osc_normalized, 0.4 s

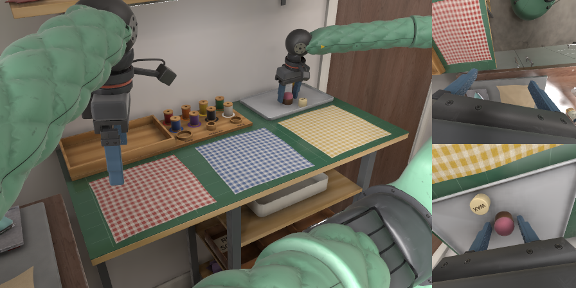R 795 -240 29, 18 0 -98, 2 100 0, 55. L 378 469 253, 3 7 -100, -94 34 0, 110. Base. Camera -142 564 574, 75 -40 -52, -49 -87 -4

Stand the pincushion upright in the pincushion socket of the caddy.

[0.000, -0.005, -0.002, -0.003, 0.003, 0.000, 0.14, 0.000, 0.000, 0.000, 0.000, 0.000, 0.000, -1.00, 0.000, 0.000, 0.000]
